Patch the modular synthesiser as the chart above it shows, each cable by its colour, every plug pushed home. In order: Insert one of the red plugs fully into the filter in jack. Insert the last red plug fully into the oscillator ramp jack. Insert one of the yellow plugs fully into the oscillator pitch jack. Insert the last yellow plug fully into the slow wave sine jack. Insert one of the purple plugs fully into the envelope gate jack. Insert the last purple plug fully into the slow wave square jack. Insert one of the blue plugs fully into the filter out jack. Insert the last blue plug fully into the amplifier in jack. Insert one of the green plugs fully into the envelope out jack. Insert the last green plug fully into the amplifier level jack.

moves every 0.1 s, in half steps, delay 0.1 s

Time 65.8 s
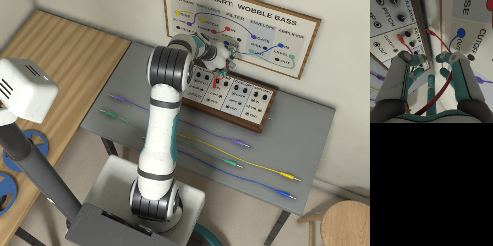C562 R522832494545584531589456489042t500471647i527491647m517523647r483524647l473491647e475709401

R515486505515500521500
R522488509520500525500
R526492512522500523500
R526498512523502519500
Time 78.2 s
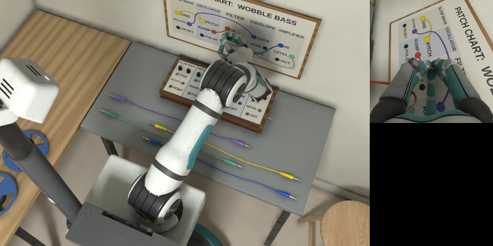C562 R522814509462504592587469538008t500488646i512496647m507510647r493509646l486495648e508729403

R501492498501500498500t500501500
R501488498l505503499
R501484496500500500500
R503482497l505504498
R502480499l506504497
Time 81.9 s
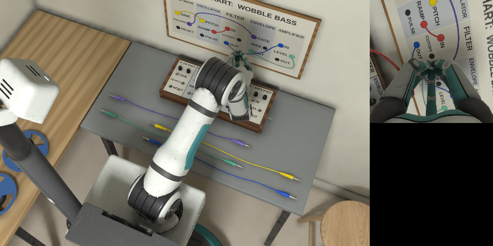C562 R532824496505510599595468498009t500488647i512496647m508510647r492511647l489496647e505724401

R509494490500506500500
R509494490500506500500
R509496490500508500500
R509496492500508500500
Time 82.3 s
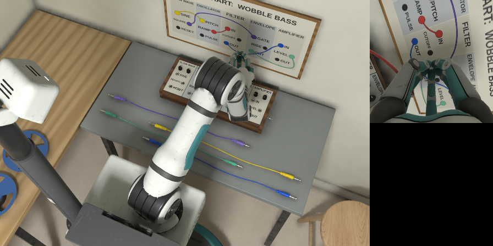C562 R534823494510510599594468493009t500488647i512496647m508510647r492511647l488496647e504723401

R509496492500506500500
R509496490500506500500
R509496490500506500500
R509494492502506501500l501500500
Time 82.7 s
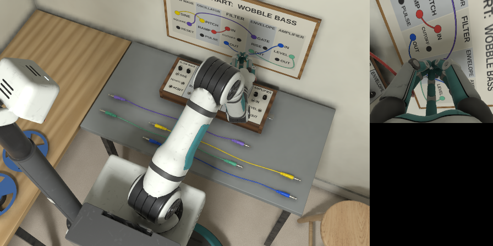C562 R536823493515510598594468489009t500488647i512496647m508510647r492511647l488496647e504722400

R509494492502508501500
R509494490500508500500
R509494490500506500500l501501500
R509494490500506500500
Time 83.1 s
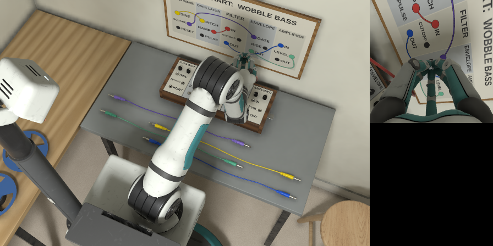C562 R538823492520509597593468483009t500488647i512496647m508510647r492510647l488496647e503722400

R509494490500506500500
R509492492500506500500l502501499
R509492492500506500500
R509494490498506499500
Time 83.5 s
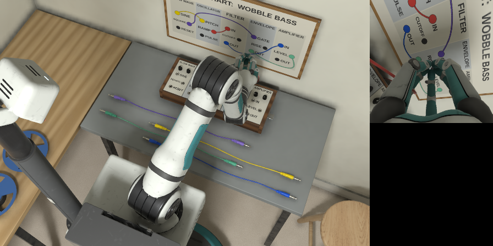C562 R540822490525509596593469479009t500488647i512496647m508510647r493510647l488496647e503721400

R509494490498508499500l502502499
R509492492500506500500
R509492492500506500500
R511492491500506500500
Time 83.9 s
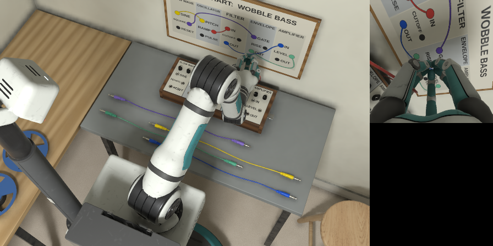C562 R542821489530509595591468474009t500488647i512496647m508510647r493510647l488496647e502720400

R511492493500506500500
R511490493
R508490494501502498500
R511490493l502502498
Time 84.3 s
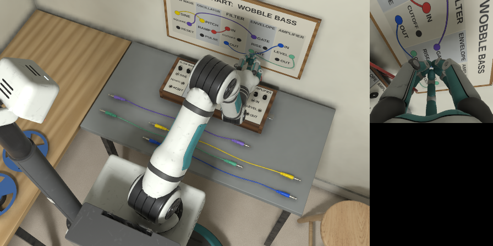C562 R544820488534509594590468471009t500488647i512496647m508510647r493510647l488496647e501719399

R510490495
R510488495l502503498
R510488495
R511488493501500498500l503503499
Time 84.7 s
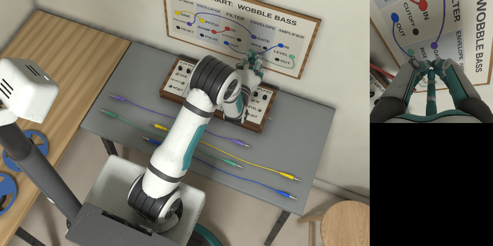C562 R546818488534508594590468470009t500488647i512496647m508510647r493510647l488496646e501718398

R511488493
R501498496500500500500
Rl504505498
hold
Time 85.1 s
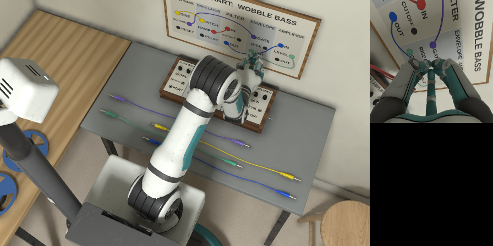C562 R546818487535507593590468469009t500488647i512496647m508510647r492510647l488495647e502718398

Rl504505498
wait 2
R505496497501498498500l504505498
R505492504501494498500l505505498
R506486514500490500500
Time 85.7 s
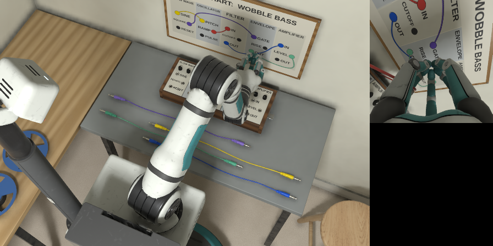C562 R546818488534507594590468470009t500488647i512496647m508510647r492510647l488496647e502718398

R506480523502488501500l505506497
R505478526502486501500
R506476529501484498500
R506474529501484498500
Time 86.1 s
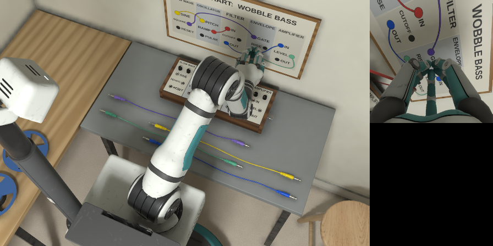C562 R546815494526505596592469477009t500488647i512496647m508510647r493510647l488496647e503719398

R508474529502484499500
R508472529502484499500
R509474526500486500500
R509474519501490498500l506508496
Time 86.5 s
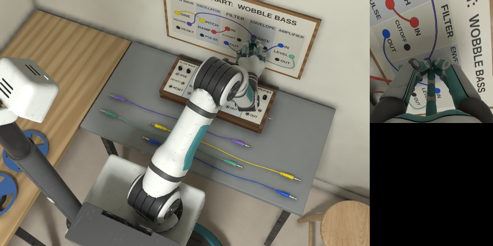C562 R545812501516504599594469486009t500488647i512496647m508510647r492510647l487494647e504720398

R509478511501494498500l507510496
Rl508511495
R511484499499496498500l509512495
Rl510512495
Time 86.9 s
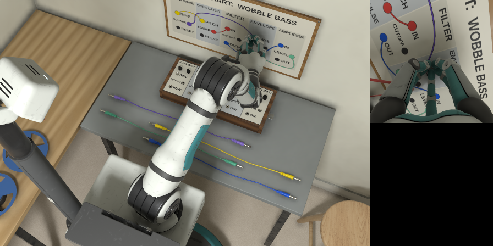C562 R545811503513503599595470488009t500488647i512496647m508510647r492510647l486493648e504721399

Rl510513495
Rl511514494
R511480499l512514493
R513474498l512514493
R513472498l512515493
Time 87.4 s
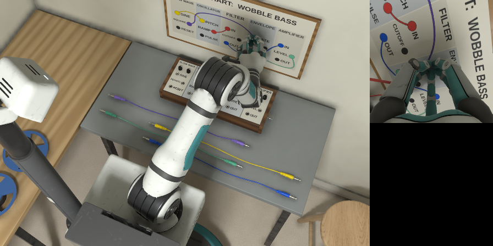C562 R545810503513503599595470489009t500488647i512496647m508510647r492510647l486493648e505721399

R515470498501498496500l513515492
R517468499l513516492
R517466499l514516491
R499498496500500500500l515517491
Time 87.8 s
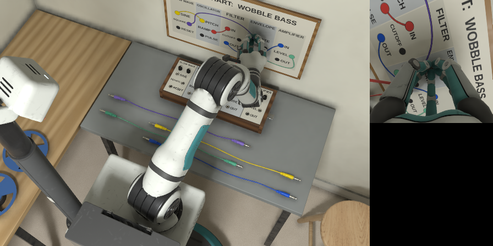C562 R546809503513502599595470489009t500488647i512496647m508510647r492510647l486493648e504720398

hold
Rl515516491
Rl512512492
hold
Rl512511492
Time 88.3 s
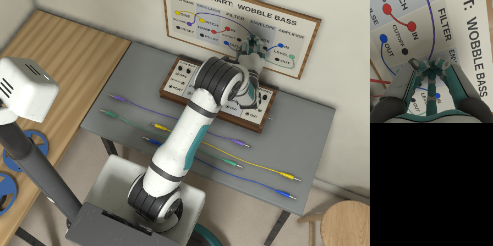C562 R545811503514502599595471488009t500488647i512496647m508510647r493511647l490499646e504721399

R504486499l512510492
R494486505497494497500l511510492
R482488511497492495500
R475490515495490494500l510509493
R473490513495490496500l510507493
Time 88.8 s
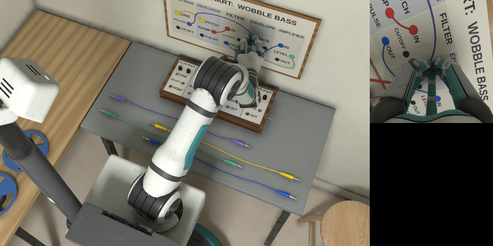C562 R543811504511502599595470490010t500488647i512496647m508510647r493512647l490500646e504721400

R484490506
R494492500l509505494
hold
Rl508504495
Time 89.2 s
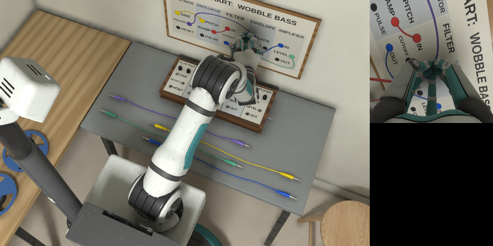C562 R539811506507503600595469494010t500488647i512496647m508510647r493513648l490501645e503721400

Rl508503496
R494494500498498499500
R489492501l508502496
R487492502498496499500l508501496
R487492502
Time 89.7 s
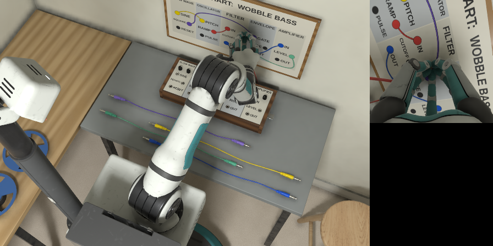C562 R538810507506503600595469496010t500488647i512496647m508510647r493513648l489500646e502721400

R489494501498498499500l508500497
R487492500498498499500l508500497
R487492502498496499500l508499497
R487492502
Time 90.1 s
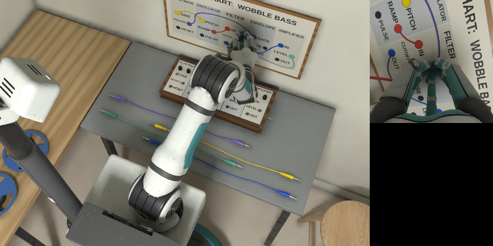C562 R535810508503503600595468498010t500488647i512496647m508510647r492512648l488499647e502721401

R487492502498498499500l510499496
R487492502498498499500
R487492502498498501500
R487490500498498501500
